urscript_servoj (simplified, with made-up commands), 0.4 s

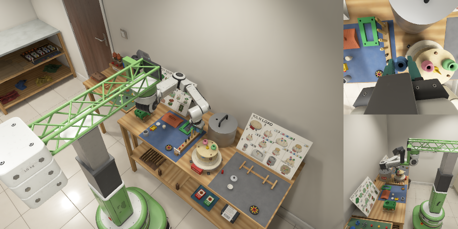R joints -15 79 99 131 -63 -99 -122, 579 -216 1013, 26 3 -97, 11 -99 0, 37. Torso joints 524. Base. Camera -358 -868 2305, 51 49 -71, 66 -75 -4
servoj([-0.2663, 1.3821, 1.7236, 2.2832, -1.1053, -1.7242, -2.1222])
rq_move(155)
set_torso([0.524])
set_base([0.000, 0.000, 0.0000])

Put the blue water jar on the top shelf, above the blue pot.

servoj([0.0526, 1.4443, 1.6867, 2.2098, -1.1883, -1.7050, -2.1817])
rq_move(171)
set_base([0.000, 0.000, -0.0001])
